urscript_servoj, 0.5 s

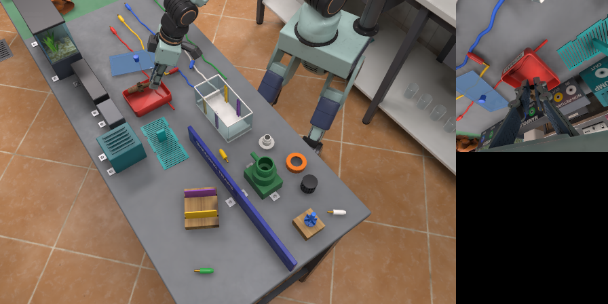R joints 22 23 -6 103 -12 32 31, 523 -304 87, 25 -30 -92, 76 65 0, 11. Torso joints 293. Base. Camera 1028 313 963, -41 -29 -86, -56 83 -1
servoj([0.3876, 0.4082, -0.1125, 1.8016, -0.2018, 0.5642, 0.5369])
rq_move(236)
set_torso([0.293])
set_base([0.000, 0.000, 0.0000])

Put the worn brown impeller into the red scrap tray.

servoj([0.3863, 0.4537, -0.1228, 1.8323, -0.2080, 0.4872, 0.5469])
rq_move(254)
